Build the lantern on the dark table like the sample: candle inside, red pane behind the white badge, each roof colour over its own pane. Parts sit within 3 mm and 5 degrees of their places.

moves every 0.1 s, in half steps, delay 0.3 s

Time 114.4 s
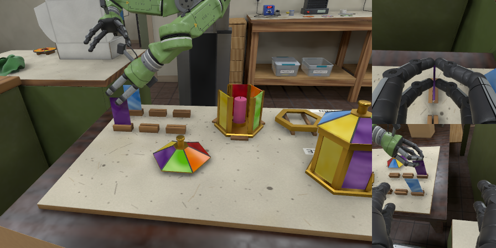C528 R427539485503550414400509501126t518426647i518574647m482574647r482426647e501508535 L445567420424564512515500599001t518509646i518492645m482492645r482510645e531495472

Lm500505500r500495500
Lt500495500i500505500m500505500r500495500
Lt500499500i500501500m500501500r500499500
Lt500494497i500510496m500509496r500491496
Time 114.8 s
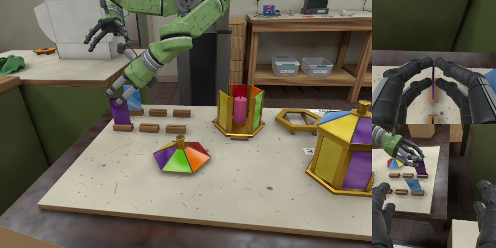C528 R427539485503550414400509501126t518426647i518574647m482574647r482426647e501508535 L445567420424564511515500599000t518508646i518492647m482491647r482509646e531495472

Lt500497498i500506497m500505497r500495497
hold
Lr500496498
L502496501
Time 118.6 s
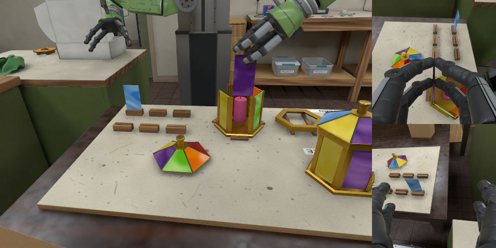C528 R427539485503550414400509501126t518426647i518574647m482574647r482426647e501508535 L534535405424564512515500599000t518506646i518493646m482492646r482508646e570492474

L500498503
hold
hold
hold
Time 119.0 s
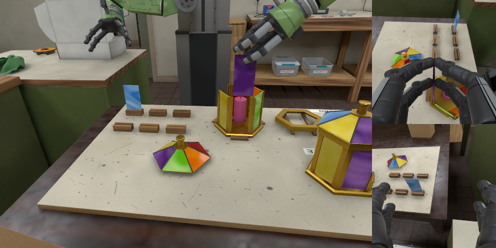C528 R427539485503550414400509501126t518426647i518574647m482574647r482426647e501508535 L534535405424564512515500599000t518506646i518493646m482492646r482508646e570492474

hold
hold
hold
hold
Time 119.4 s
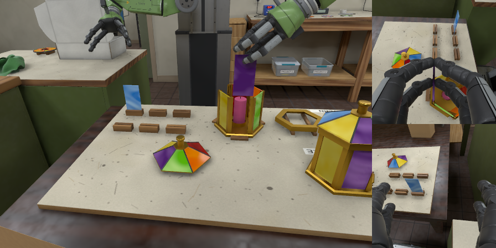C528 R427539485503550414400509501126t518426647i518574647m482574647r482426647e501508535 L534535405424564512515500599000t518506646i518493646m482492646r482508646e570492474

hold
hold
hold
L497504503
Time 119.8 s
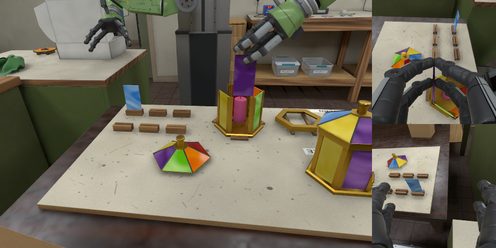C528 R427539485503550414400509501126t518426647i518574647m482574647r482426647e501508535 L534535405424564512515500599000t518506646i518493646m482492646r482508646e570492474

L496510505
L496512505
L497514503
L499518502
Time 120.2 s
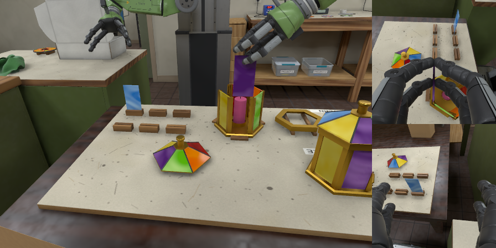C528 R427539485503550414400509501126t518426647i518574647m482574647r482426647e501508535 L534536405424564512515500599000t518506646i518493646m482492646r482508646e570493474

L500524503
L500538503
L500554503
L500570503
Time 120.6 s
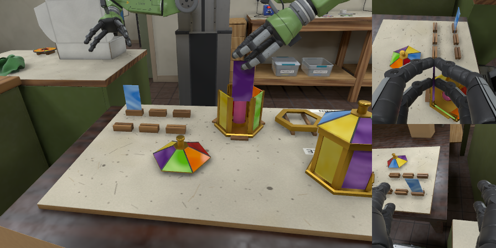C528 R427539485503550414400509501126t518426647i518574647m482574647r482426647e501508535 L533540405424564512515500599000t518506646i518493646m482492646r482508646e570494474

L500576503
L500568503
L500554503498500499500
L500538503
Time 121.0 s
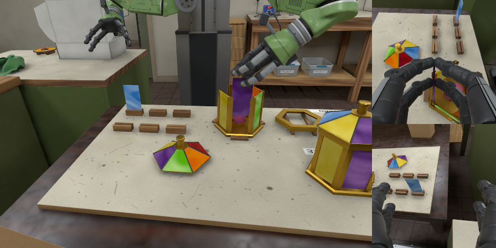C528 R427539485503550414400509501126t518426647i518574647m482574647r482426647e501508535 L533553405424564512515500599000t518506646i518493646m482492646r482508646e570497473

L499522502i500504499
Lt500501499i500500499m500501499r500499499
L499500502t500506500i500494500m500496500r500504500
Lt500509500i500491500m500492500r500507500
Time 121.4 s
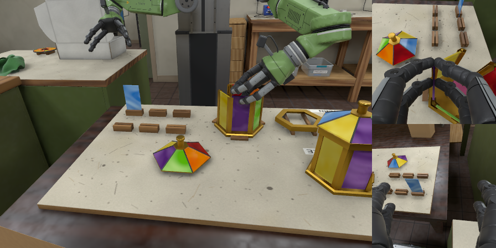C528 R427539485503550414400509501126t518426647i518574647m482574647r482426647e501508535 L533564405424564512516500599000t518506646i518493646m482492646r482508646e570499470

Lt500508501i500491501m500492501r500508501
Li500495501m500495501r500505501
hold
Lr500501500
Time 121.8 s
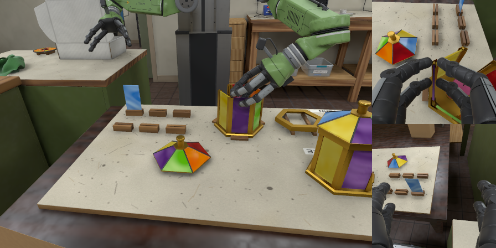C528 R427539485503550414400509501126t518426647i518574647m482574647r482426647e501508535 L533565405424564512515500599010t518513646i518488646m482488646r482512646e570499470

hold
hold
hold
hold
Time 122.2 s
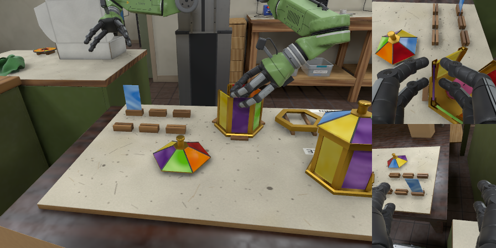C528 R427539485503550414400509501126t518426647i518574647m482574647r482426647e501508535 L533565405424564512515500599016t518516647i518484647m482484647r482516647e570499470

L500482503
L497466503
L484456510494506500500
L469456521485514503500i500499500e484512531
L451470532469528505500e479526543
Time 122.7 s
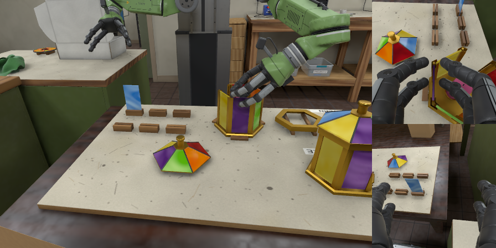C528 R427539485503550414400509501126t518426647i518574647m482574647r482426647e501508535 L533563405424564512515500599016t518516647i518484647m482484647r482516647e570499471

L438490542452542507500
L434502543444550507500
L438506539440552509500t500501500m500499500
L438508536440552509500
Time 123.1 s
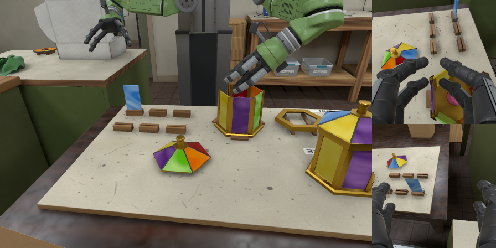C528 R427539485503550414400509501126t518426647i518574647m482574647r482426647e501509535 L528555409425565512525512596016t518516647i518484647m482484647r482516647e567501477

L439506534441552507500
L437506533441554507500
L437504530441554507500r500501500
L436502529443554509500
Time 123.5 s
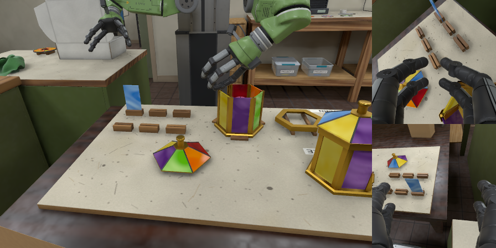C528 R427539485503550414400509501126t518426647i518574647m482574647r482426647e501509535 L514557417426566511555551566017t518517647i518483647m482484647r482516647e562508487

L434500528443554509500
L431498528441554507500
L428498528441554507500
L428496528441554507500
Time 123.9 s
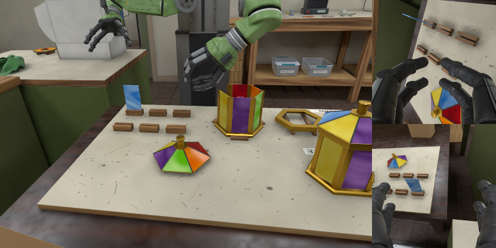C528 R427539485503550414400509501126t518426647i518574647m482574647r482426647e501509535 L500558423427567512568572514018t518517647i518483647m482483647r482517647e558511492

L429494531443554509500
L427492533443554509500
L426492534441554507500
L425490536442554506500
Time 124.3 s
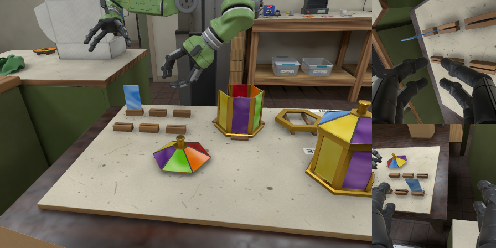C528 R427539485503550414400509501126t518426647i518574647m482574647r482426647e501509535 L485558429428569511559568456018t518517647i518483647m482483647r482517647e554513495

L425490538444556507500
L425492541444556507500
L427496543447554507500
L432506542458542506500
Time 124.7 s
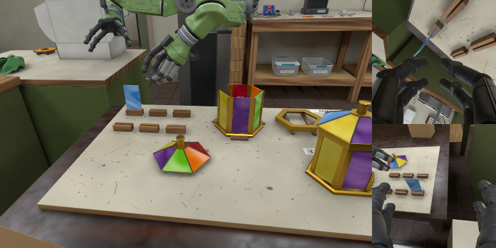C528 R427539485503550414400509501126t518426647i518574647m482574647r482426647e501509535 L469556436429570511529542414018t518517647i518483647m482483647r482517647e550514497

L442518537470528504500
L464522524485514503500
L487520512
L500512503
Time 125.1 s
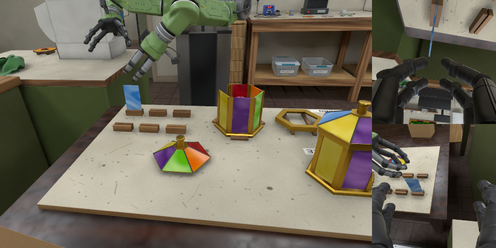C528 R427539485503550414400509501126t518426647i518574647m482574647r482426647e501509535 L453556444430571511491507401018t518517647i518483647m482483647r482517647e544514498

hold
hold
hold
hold
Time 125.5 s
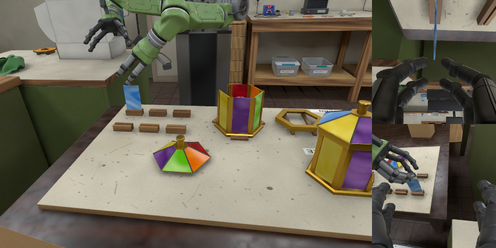C528 R426539485503550414400509501126t518426647i518574647m482574647r482426647e501509535 L448560447430571511485500401018t518517647i518483647m482483647r482517647e543514499

hold
L502508504
L502518504t500497500i500503500m500504500r500497500
L503524503t500496498i500505498m500505498r500495498
L502524501t500488495i500516493m500517493r500484493
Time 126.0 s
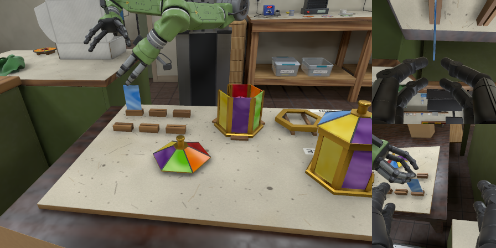C528 R426539485503550414400509501126t518426647i518574647m482574647r482426647e501509535 L448561447430571510485500401018t518517647i518483647m482483647r482517647e543514499

L502520501t500499500i500501500m500502500r500499500
L502512501t500493498i500510496m500511496r500490496
L502506501t500488495i500517492m500517491r500483492
Lt500485493i500520490m500520489r500480490
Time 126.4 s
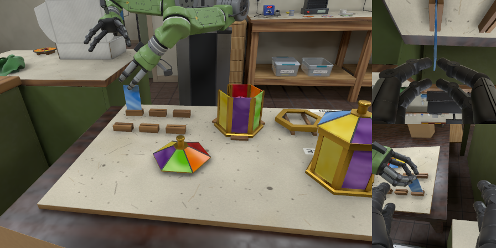C528 R427539485503550414400509501126t518426647i518574647m482574647r482426647e501509535 L448566447430571511485500401001t518509644i518492643m482493644r482508643e543515499

Lt500489495i500515493m500515492r500485493
Lt500488495i500516493m500516492r500484493
Lt500481490i500526485m500526484r500474485
Lt500480489i500527483m500527483r500473483
Lt500479488i500528482m500528482r500472482
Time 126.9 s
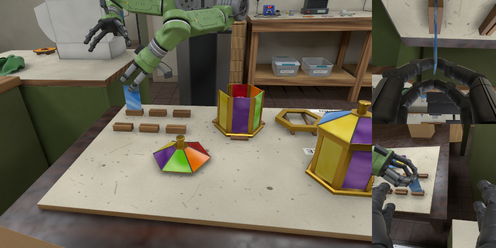C528 R427539485503550414400509501126t518426647i518574647m482574647r482426647e501509535 L448567447430571511485500401000t518508645i518494644m482495643r482506643e543515498

hold
Lm500528482
hold
L500496503
L500484503
L502468501
L502452501
L504440501500498500500
L514422499500490500500
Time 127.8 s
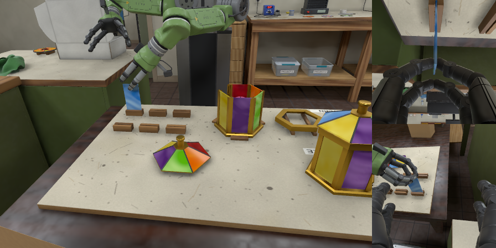C528 R427539485503550414400509501126t518426647i518574647m482574647r482426647e501509535 L448565447430571510486500401000t518507645i518494644m482495643r482505643e543515499

L528410495500480500500
L549412489500470500500
L570422483500462500500
L588440478500460500500
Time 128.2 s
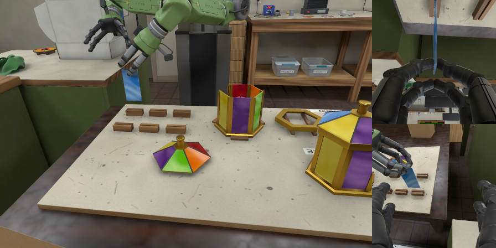C528 R426539485503550414400509501126t518426647i518574647m482574647r482426647e501509535 L450551447430571506491500400000t518507645i518494644m482495643r482505643e544514500

L597458475500460500500
L604474474500460500500
L606484472500460500500
L606492472500458500500
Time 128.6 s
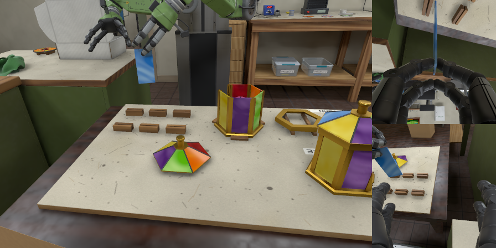C528 R427539485503550414400509501126t518426647i518574647m482574647r482426647e501509535 L466536442431571487518500402000t518507645i518494644m482496643r482505643e552515508

L606498472500458500500
L604500474500460500500
L602500474500462500500
L593502477498464499500
